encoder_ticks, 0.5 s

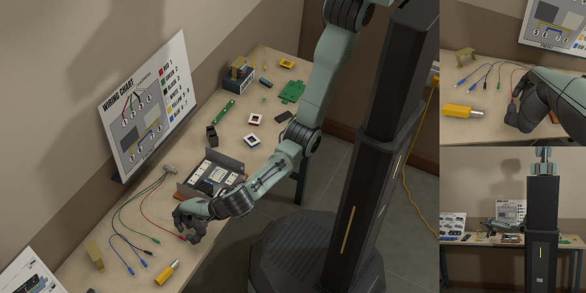R joints -90 20 83 -40 -93 106, 227 575 47, 9 34 -94, 96 -27 -1, 8, tips 22 37 129, 24 76 131, 8 52 89, -13 48 80. Torso joints 725. Base. Camera -427 1306 1472, 40 -56 -73, -81 -59 0
1029,2271,2992,1589,989,3258,8,22,37,129,24,76,131,8,52,89,-13,48,80,725,0,0,2048

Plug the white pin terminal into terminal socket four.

1092,2219,3092,1703,1097,2985,8,22,37,128,24,76,131,8,52,90,-13,48,79,725,0,0,2048
